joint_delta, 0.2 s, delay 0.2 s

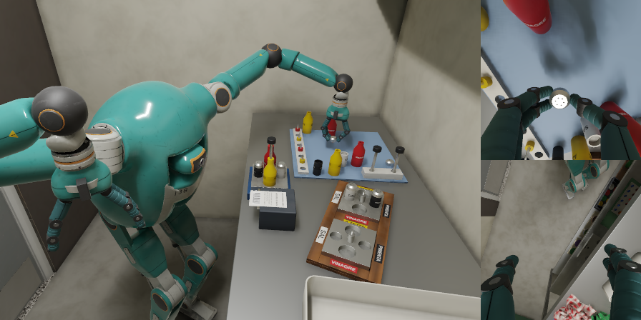R joints 116 126 -59 130 127 -108 -22, 270 -387 286, 0 0 -100, 50 87 0, 126, tips 0 -75 146, 12 74 147, -12 74 147. L joints 46 110 -42 83 -68 72 -5, 407 613 74, 0 0 -100, 100 4 0, 23, tips 0 21 145, 12 -20 146, -12 -20 146. Torso joints 408. Base. Camera 726 -614 707, -46 72 -53, 84 54 0

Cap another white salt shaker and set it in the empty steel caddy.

L611393569528375639559485t500489496i500508497m500508497 B500500500
